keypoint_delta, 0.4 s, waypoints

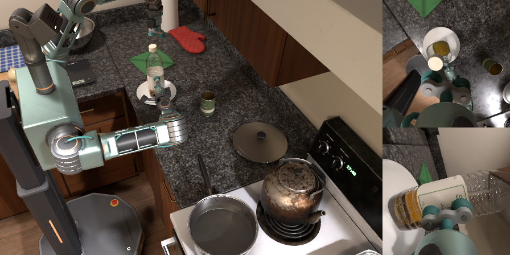R -164 1090 1359, -25 -1 97, 0 -100 -1, 0. L -152 847 1384, 0 100 2, 93 1 -37, 40. Camera 1192, 0 72 70, 100 0 0

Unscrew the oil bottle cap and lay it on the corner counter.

R497501505502500500502500500 L496511508
